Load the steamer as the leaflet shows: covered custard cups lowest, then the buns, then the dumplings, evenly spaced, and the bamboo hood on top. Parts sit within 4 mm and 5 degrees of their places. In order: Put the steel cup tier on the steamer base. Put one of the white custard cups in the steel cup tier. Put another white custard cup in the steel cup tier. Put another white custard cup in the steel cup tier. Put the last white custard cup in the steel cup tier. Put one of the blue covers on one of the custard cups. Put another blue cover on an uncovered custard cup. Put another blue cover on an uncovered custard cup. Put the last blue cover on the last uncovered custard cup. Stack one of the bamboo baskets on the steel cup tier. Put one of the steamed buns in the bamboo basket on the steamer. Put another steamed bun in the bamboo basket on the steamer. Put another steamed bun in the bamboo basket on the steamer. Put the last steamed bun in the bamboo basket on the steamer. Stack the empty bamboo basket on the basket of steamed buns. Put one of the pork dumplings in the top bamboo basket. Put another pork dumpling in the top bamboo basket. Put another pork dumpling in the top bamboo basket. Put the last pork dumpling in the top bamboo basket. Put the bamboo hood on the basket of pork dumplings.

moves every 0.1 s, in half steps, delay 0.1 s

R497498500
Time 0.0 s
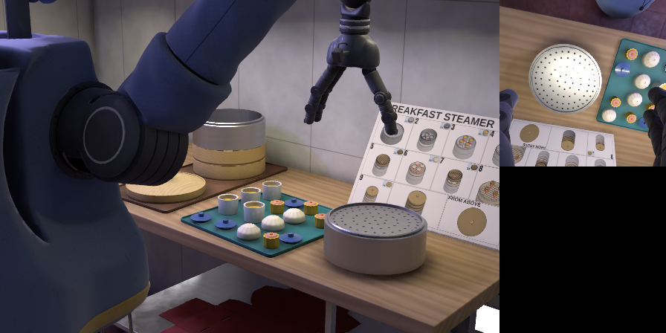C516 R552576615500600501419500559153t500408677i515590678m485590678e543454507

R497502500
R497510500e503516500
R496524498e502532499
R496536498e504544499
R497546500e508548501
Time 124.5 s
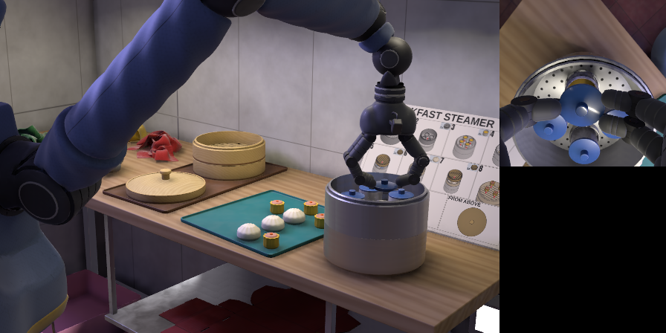C516 R569608602500600500400500502042t500465659i515529660m485529659e492502523

R497530498
R497528498
R497520498
R498512499
hold
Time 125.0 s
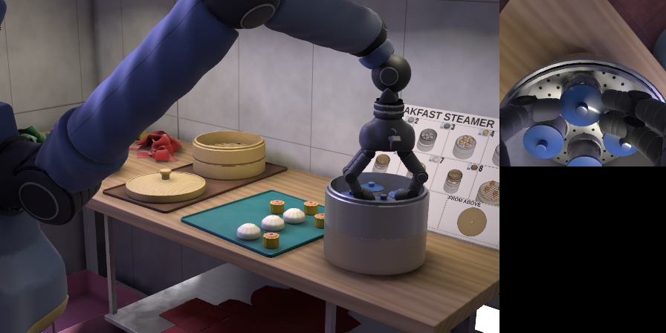C516 R569617601500600500400500502042t500465659i515529660m485529659e495506521

hold
R496496500
hold
hold
Rt500501500i500499500
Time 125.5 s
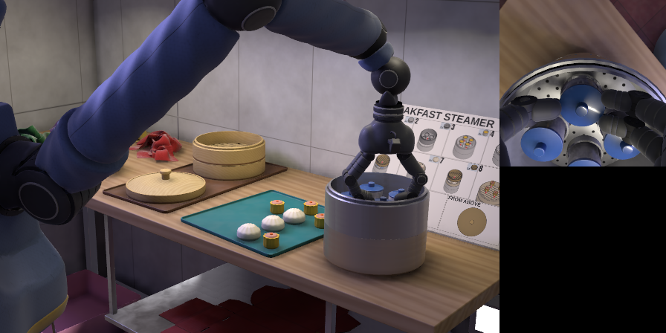C516 R569618601500600500400500502042t500465659i515529660m485529659e495506521

Rt500499501i500501500m500501500
Rt500498503i500502500m500503500
Rt500497505i500504500m500504500
R498498499t500497505i500503500m500503500
Rt500496505
Rt500497503
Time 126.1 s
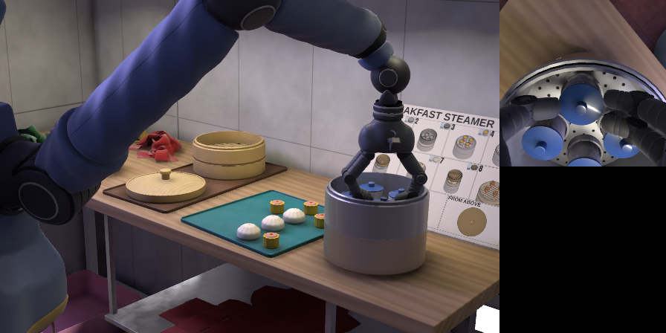C516 R569617601500600500400500502046t500464662i515532660m485532660e495506521

Rt500494503
Rt500496501
Rt500494502
Rt500500498
Rt500498499
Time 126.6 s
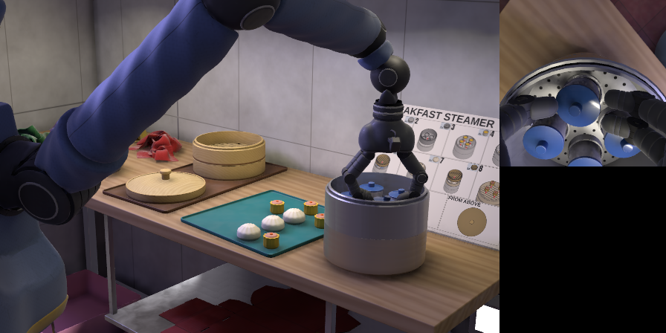C516 R570617601501600500400501502050t500460663i515532660m485533660e495506521

Rt500500497
Rt500498500
Rt500497500
R498494499t500498500
R497484501t500497500
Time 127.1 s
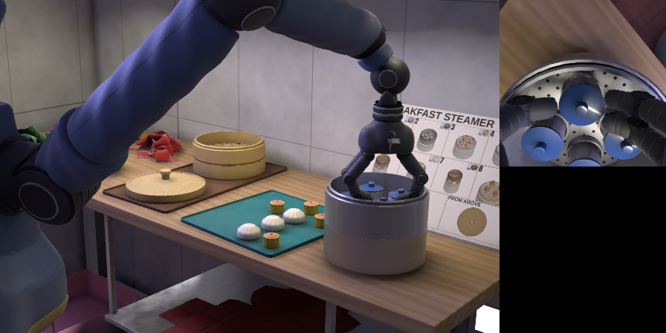C516 R569618602501600500400501502050t500460661i515532660m485533660e495506521

R497470505
R498452520t500500501
R495438536t500505499i500503503m500503503
R494440545t500505500
R495452548i500503502
